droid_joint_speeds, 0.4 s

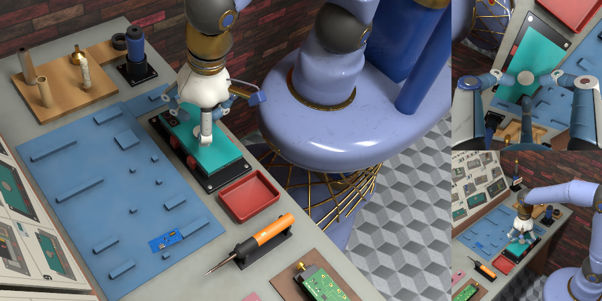R joints -11 5 -8 119 1 56 2, 415 17 60, 0 0 -100, 100 0 0, 43, tips 0 -29 133, 25 14 133, -25 14 133. Torso joints 372. Camera 760 442 707, -43 -44 -79, -79 60 10

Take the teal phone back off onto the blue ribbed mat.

[0.00, 0.06, 0.01, 0.10, 0.01, -0.15, 0.00, 0.70, 0.000, 0.000, 0.000, 0.000, 0.000, 0.000, 0.000, 0.000, 0.000, 0.000]
